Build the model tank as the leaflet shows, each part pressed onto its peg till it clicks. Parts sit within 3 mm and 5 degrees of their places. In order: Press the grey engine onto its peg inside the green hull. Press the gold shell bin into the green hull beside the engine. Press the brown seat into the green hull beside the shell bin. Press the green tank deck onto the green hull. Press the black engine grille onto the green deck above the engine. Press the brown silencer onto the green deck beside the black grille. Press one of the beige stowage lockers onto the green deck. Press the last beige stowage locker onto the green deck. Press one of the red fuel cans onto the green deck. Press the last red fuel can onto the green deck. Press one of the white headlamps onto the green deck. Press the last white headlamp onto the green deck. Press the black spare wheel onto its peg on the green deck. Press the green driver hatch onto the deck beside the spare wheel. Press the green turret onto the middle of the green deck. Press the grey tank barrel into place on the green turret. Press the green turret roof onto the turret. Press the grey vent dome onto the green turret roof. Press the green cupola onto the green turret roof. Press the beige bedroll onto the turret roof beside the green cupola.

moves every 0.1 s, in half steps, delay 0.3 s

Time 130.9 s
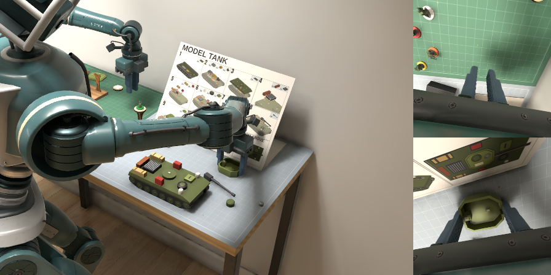C533 R527721541500600500582500442067e509640472 L444701621500600500562500579018e370632620

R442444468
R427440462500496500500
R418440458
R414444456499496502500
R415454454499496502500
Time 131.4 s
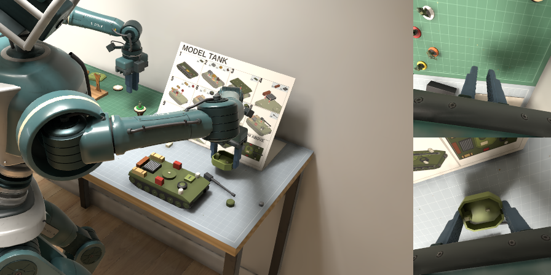C533 R518709535501600500582500443068e512627463 L444701621500600500562500579018e370632620

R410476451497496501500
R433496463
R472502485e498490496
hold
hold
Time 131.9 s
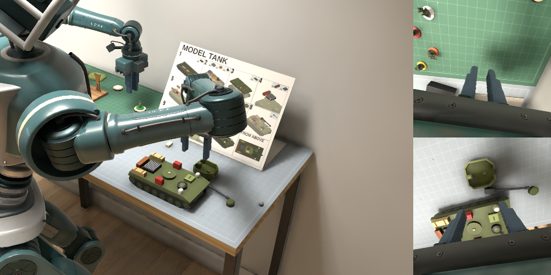C533 R495698522501600500585499447060e513619453 L444701621500600500562500579018e370632620

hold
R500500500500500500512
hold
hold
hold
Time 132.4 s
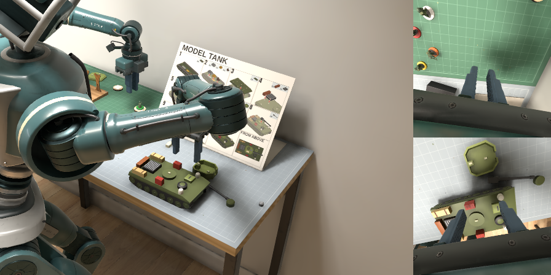C533 R493698521501600499585499447062e512618453 L444700621500600500562500579018e370633620

R504504505
R517510515500498500500
R530522528500494500507
R545538542500492500500
R549546547500492500500
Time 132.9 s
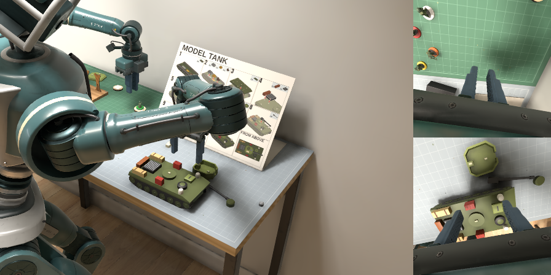C533 R494698522501600499585499447072e512619454 L444701621500600500562500579018e370633620

R545544542502492501500
R535538534
R524528522500498500500
R513518513500498500500
R504506505501498498500
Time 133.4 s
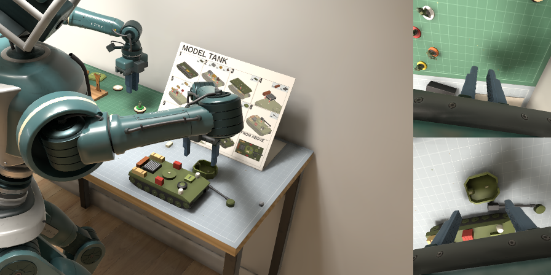C533 R505709533500600500588500453079e512628464 L444701621500600500562500579018e370633620

hold
hold
hold
hold
hold
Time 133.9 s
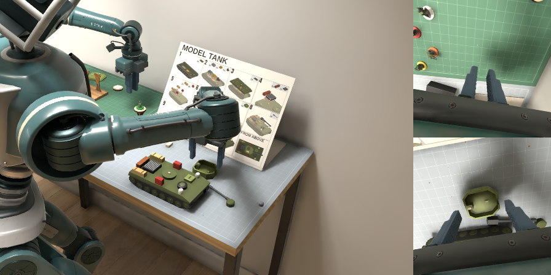C533 R508712536500600500589500454079e511630465 L444701621500600500562500579018e370633620

R503500499
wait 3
R499518502
R498536503
R497538501
R500532500
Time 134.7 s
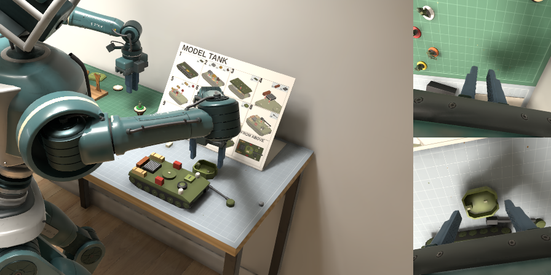C533 R508712536500600500589500454079e511631466 L444701621500600500562500579018e370633620

R500522500
R499512502500500500481
hold
R500500500
hold
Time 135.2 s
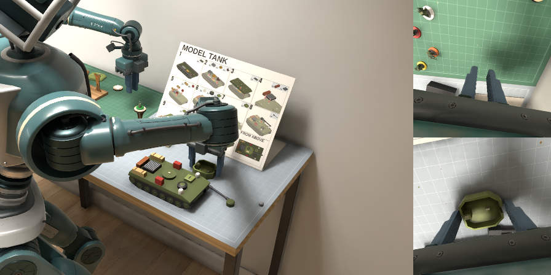C533 R508721536500600500589500454079e511635467 L444701621500600500562500579018e370633620

hold
hold
hold
R498478499
R493454496
R481428486500502500500
